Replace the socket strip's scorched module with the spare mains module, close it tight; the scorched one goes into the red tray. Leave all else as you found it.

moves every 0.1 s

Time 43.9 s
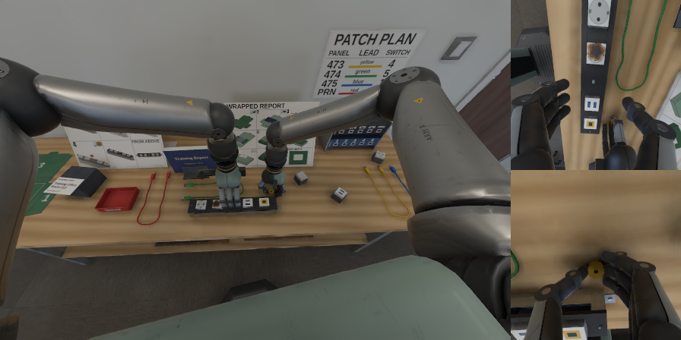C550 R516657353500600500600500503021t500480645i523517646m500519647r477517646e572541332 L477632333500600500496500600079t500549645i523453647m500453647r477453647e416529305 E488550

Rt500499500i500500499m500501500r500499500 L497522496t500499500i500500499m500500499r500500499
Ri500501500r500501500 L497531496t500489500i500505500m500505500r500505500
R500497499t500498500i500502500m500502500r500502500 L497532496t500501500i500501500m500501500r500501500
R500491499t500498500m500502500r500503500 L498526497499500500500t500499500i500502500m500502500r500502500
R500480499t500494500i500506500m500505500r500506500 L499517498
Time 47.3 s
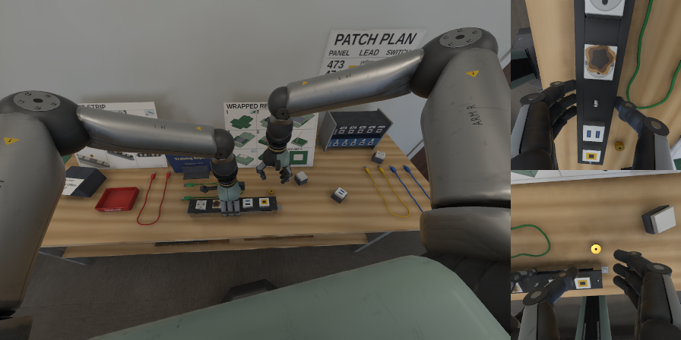C550 R516631353500600500600500503053t500464645i523535646m500534647r477534647e577527327 L476650331501600498497502600052t500535644i523465646m500465646r477465646e417540307 E488550

L500490499t500484497m500510499r500510499e501491499
L500486499t500485497i500510499m500509499r500509499
L499475498t500485497i500509499
L495464495r500508499
L482465485500497500500t500486498
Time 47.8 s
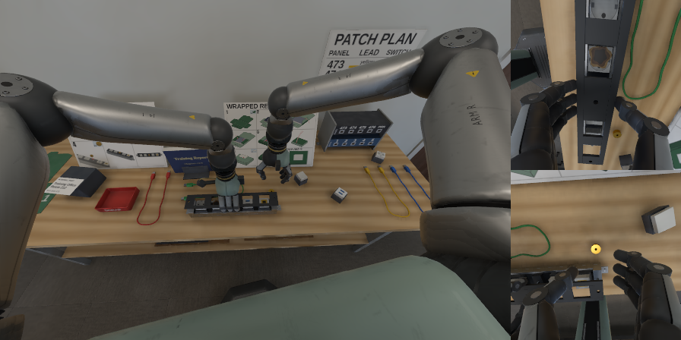C550 R516631353500600499600500503053t500464645i523535646m500534647r477534647e577527327 L475639331501600498497502600053t500536645i523465647m500465647r477465647e414532305 E488550

R498499498500501499500 L468473474500494500500i500508499m500508499
R492499495500506499500 L458482468501493501500
R483499492501513500500e486501504 L453488467501493501500e454490473
R470499488501524500500e477503506 L449492471501494500500e452493468
R460499484500534500500e468507508 L447494477500495500500e453497465
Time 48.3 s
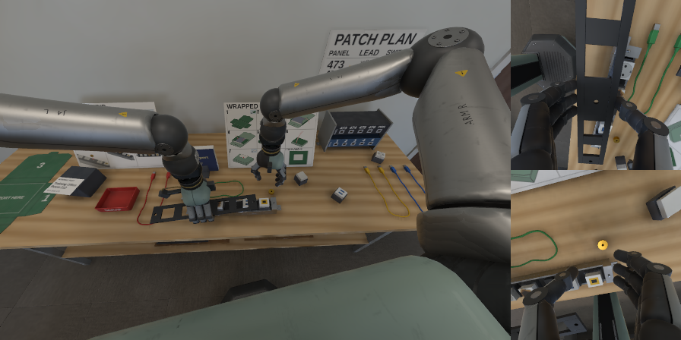C550 R509631350500600500599500483053t500464645i523535646m500534647r477534647e571527329 L453629316500600500486500599053t500536645i523465647m500466647r477466647e391526292 E488550

R453499481500539500500 L444496485e456501463
R451499480501541500500 L443497492500498500500e460503461
R450499480501542500500 L441497495500498500500e464504459
R452499480500541500500e454503500 L442498496
R452500480500541500500e453501497 L441498497500499501500
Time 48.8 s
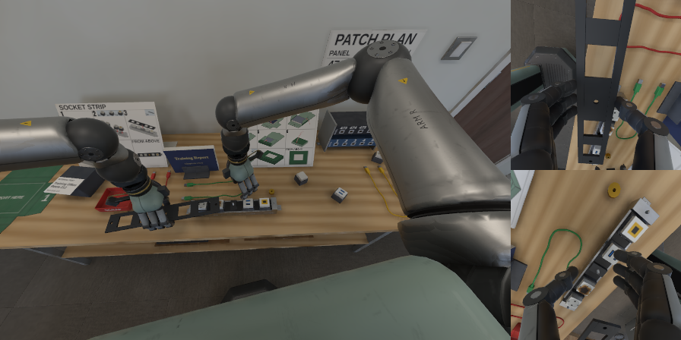C550 R483631340500600499560499420053t500464645i523535646m500534647r477534647e550531332 L422628312501600500481500598053t500536645i523465647m500466647r477466647e369527269 E488550

R455499482501539500500e457506496 L444497497500499501500
R462499483500535500500e462503494 L448497498500499501500
R470499487500528501500e470499493 L456497499500499501500
R480499492501518501500 L470498498500499501500
R489499494500511500500 L483498499
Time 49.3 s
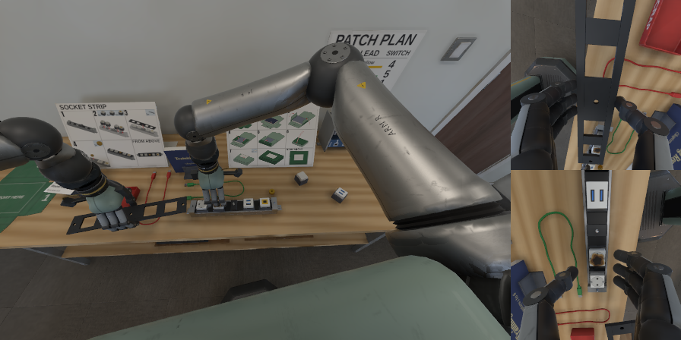C550 R464631334500600500508500400053t500464645i523535646m500534647r477534647e532532329 L397628311501600500480501598053t500536645i523465647m500466647r477466647e360531253 E488550

R496499497500505500500 L494498499
Lt500487498i500507499m500507499r500507499
L501499499
hold
Lt500486497
hold
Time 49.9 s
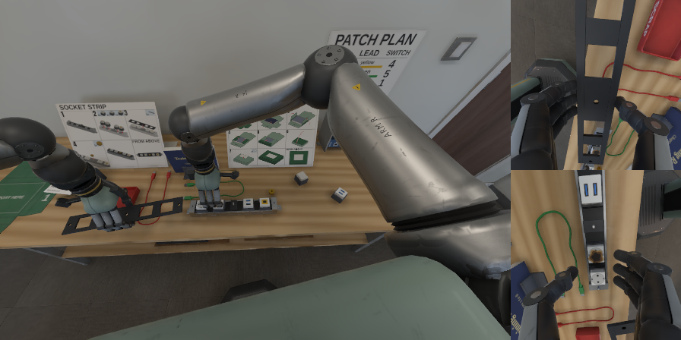C550 R462631333501600500503500400053t500464645i523535646m500534647r477534647e530532329 L395627311500600500480500598053t500536645i523465647m500466647r477466647e359531252 E488550

R502499499 L502498500
R503499500 L503498500
hold
hold
hold
